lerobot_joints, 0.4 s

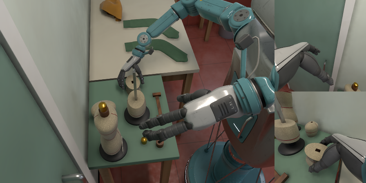R joints 67 71 -89 88 136 -26 -22, 500 -319 42, -10 58 -81, 99 17 0, 85, tips 15 -3 125, 24 97 126, 6 97 125. L joints 18 141 33 124 94 -50 122, 463 202 558, 59 -46 -67, -74 -64 -21, 96, tips 15 12 123, 21 -106 124, 4 -106 125. Torso joints 277. Base. Camera 535 466 967, -4 -62 -78, -99 12 -4
{"right_j1.pos": 67.1, "right_j2.pos": 70.8, "right_j3.pos": -88.8, "right_j4.pos": 88.0, "right_j5.pos": 135.9, "right_j6.pos": -25.6, "right_j7.pos": -21.6, "right_grip.pos": 88, "right_thumb_x.pos": 15.0, "right_thumb_y.pos": -2.7, "right_thumb_z.pos": 124.6, "right_index_x.pos": 23.7, "right_index_y.pos": 97.0, "right_index_z.pos": 125.7, "right_middle_x.pos": 6.4, "right_middle_y.pos": 96.8, "right_middle_z.pos": 125.4, "left_j1.pos": 17.9, "left_j2.pos": 140.5, "left_j3.pos": 32.8, "left_j4.pos": 124.1, "left_j5.pos": 94.0, "left_j6.pos": -49.7, "left_j7.pos": 122.4, "left_grip.pos": 100, "left_thumb_x.pos": 15.1, "left_thumb_y.pos": 11.9, "left_thumb_z.pos": 123.1, "left_index_x.pos": 21.2, "left_index_y.pos": -105.6, "left_index_z.pos": 124.3, "left_middle_x.pos": 4.1, "left_middle_y.pos": -106.2, "left_middle_z.pos": 125.3, "t1.pos": 277.1, "forward.pos": 0.0, "left.pos": 0.0, "turn_left.pos": 0.0}

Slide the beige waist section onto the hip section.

{"right_j1.pos": 67.0, "right_j2.pos": 70.9, "right_j3.pos": -88.8, "right_j4.pos": 88.0, "right_j5.pos": 135.8, "right_j6.pos": -25.5, "right_j7.pos": -21.6, "right_grip.pos": 79, "right_thumb_x.pos": 14.9, "right_thumb_y.pos": 1.8, "right_thumb_z.pos": 124.5, "right_index_x.pos": 23.7, "right_index_y.pos": 93.2, "right_index_z.pos": 125.6, "right_middle_x.pos": 6.4, "right_middle_y.pos": 92.0, "right_middle_z.pos": 125.5, "left_j1.pos": 17.9, "left_j2.pos": 140.5, "left_j3.pos": 32.8, "left_j4.pos": 124.1, "left_j5.pos": 94.0, "left_j6.pos": -49.7, "left_j7.pos": 122.4, "left_grip.pos": 100, "left_thumb_x.pos": 15.1, "left_thumb_y.pos": 11.9, "left_thumb_z.pos": 123.1, "left_index_x.pos": 21.2, "left_index_y.pos": -105.6, "left_index_z.pos": 124.3, "left_middle_x.pos": 4.1, "left_middle_y.pos": -106.1, "left_middle_z.pos": 125.3, "t1.pos": 277.1, "forward.pos": 0.0, "left.pos": 0.3, "turn_left.pos": 0.0}
